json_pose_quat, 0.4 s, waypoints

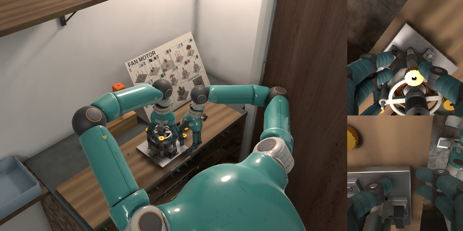R 448 -161 42, -3 28 -96, -98 -20 -3, 26, tips 0 -22 145, 12 21 146, -12 22 147. L 446 -53 132, 0 1 -100, 67 74 0, 30, tips 0 25 145, 12 -22 146, -12 -23 147. Base. Camera -371 440 1046, 64 -42 -64, -56 -83 -1
{"right": {"position": [0.448, -0.161, 0.042], "rotation": [0.099, -0.768, 0.625, 0.101], "gripper": 0.026, "thumb": [0.000, -0.022, 0.145], "index": [0.012, 0.021, 0.146], "middle": [-0.012, 0.022, 0.147]}, "left": {"position": [0.446, -0.053, 0.132], "rotation": [0.001, -0.361, -0.933, -0.002], "gripper": 0.030, "thumb": [0.000, 0.025, 0.145], "index": [0.012, -0.022, 0.146], "middle": [-0.012, -0.023, 0.147]}, "base": [0.000, 0.000, 0.000]}

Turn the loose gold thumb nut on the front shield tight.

{"right": {"position": [0.447, -0.164, 0.031], "rotation": [0.087, -0.764, 0.630, 0.110], "gripper": 0.033, "thumb": [0.000, -0.029, 0.147], "middle": [-0.012, 0.021, 0.147]}, "left": {"position": [0.468, -0.055, 0.131], "rotation": [0.001, -0.368, -0.930, 0.000], "gripper": 0.027, "thumb": [0.000, 0.021, 0.145], "index": [0.012, -0.022, 0.147], "middle": [-0.012, -0.021, 0.146]}}
